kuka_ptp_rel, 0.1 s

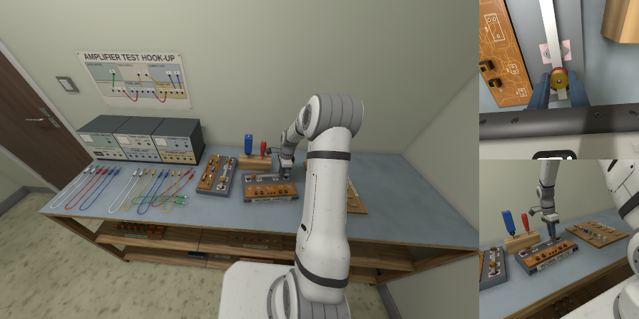R joints 2 37 101 -1 42 -96, 608 -19 74, 0 -1 -100, 100 9 0, 25. Torso joints 531. Base. Camera 6 157 717, 73 6 -68, 9 -100 0

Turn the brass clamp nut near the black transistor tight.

PTP_REL {A1 -0.02, A2 -0.18, A3 0.35, A4 -0.05, A5 -0.59, A6 12.88}
GRIP(13.4)
